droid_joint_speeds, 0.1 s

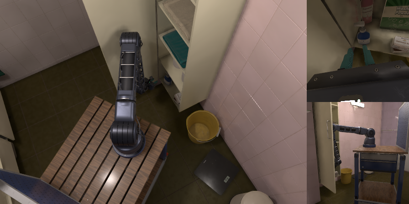R joints -26 78 -2 113 31 -61 8, 753 77 481, 77 -16 -62, -19 -98 2, 28. Camera -103 -429 2316, 34 21 -92, 46 -89 -3

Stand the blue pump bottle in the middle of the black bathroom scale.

[0.00, 0.28, 0.01, -0.31, 0.13, -0.08, 0.04, 0.75]
